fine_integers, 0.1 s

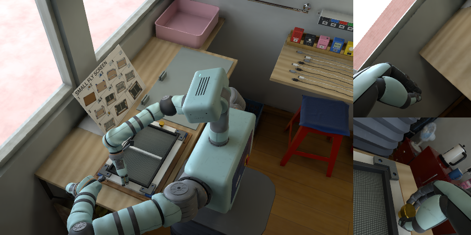R 404 67 60, 0 0 -100, -65 76 0, 25, tips 12 22 105, 18 59 105, 3 59 105. L 518 251 126, 9 0 -100, -100 1 -9, 0, tips 12 -35 104, 18 -42 105, 4 -41 105. Base. Camera -140 699 1384, 28 -60 -75, -91 -42 0
40446,6741,6036,-10798,29487,24,2504,1247,2155,10458,1795,5923,10499,299,5915,10482,51849,25100,12604,-21696,21846,-974,0,1214,-3491,10377,1810,-4223,10512,396,-4089,10523,0,0,0

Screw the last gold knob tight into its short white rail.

40479,6833,6071,-14320,27968,16,2120,1247,2055,10458,1795,5604,10498,298,5515,10482,51851,25149,12600,-21691,21849,-973,0,1295,-3876,10278,1809,-3932,10421,402,-3985,10476,5,12,1
